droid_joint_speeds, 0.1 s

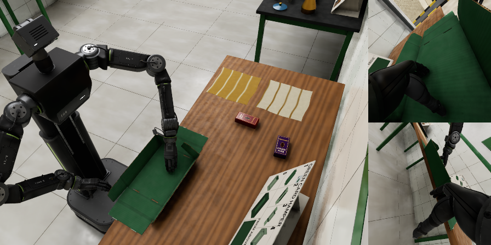R joints 49 65 -120 123 -50 -41 86, 322 -182 794, 40 0 -92, 60 76 26, 81, tips 13 -10 103, 17 89 104, 3 90 105, -10 90 102, -23 87 86. L joints 75 36 -116 82 97 -19 -22, 527 112 815, 0 0 -100, -49 87 0, 81, tips 12 11 103, 18 -89 104, 3 -89 105, -10 -90 102, -23 -85 87. Torso joints 781. Base. Camera 1102 -529 2075, -38 54 -75, 85 52 -7

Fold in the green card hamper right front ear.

[0.12, 0.10, 0.04, -0.03, 0.04, 0.19, 0.04, 0.00, 0.000, 0.000, 0.000, 0.000, 0.000, 0.000, 0.000, 0.000, 0.000, 0.000, 0.000, 0.000, 0.000, 0.000, 0.000, 0.00, 0.00, 0.00, 0.00, 0.00, 0.00, 0.00, 0.00, 0.000, 0.000, 0.000, 0.000, 0.000, 0.000, 0.000, 0.000, 0.000, 0.000, 0.000, 0.000, 0.000, 0.000, 0.000, 0.000, 0.000, 0.000, 0.00]
